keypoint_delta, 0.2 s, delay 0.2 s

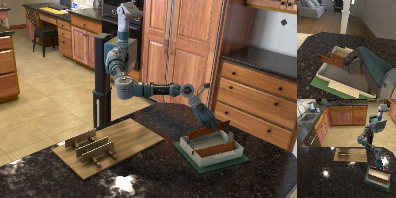R 366 768 1320, 42 90 14, 40 -4 -91, 0, tips 15 40 125, 23 54 126, 6 55 125, -10 43 56, -22 42 51. Base. Camera 1804, 3 43 90, 100 -6 0

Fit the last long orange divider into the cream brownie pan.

R499501496502499502505498494t503511497i499495498m500495497r500500500l500500500 B500500500
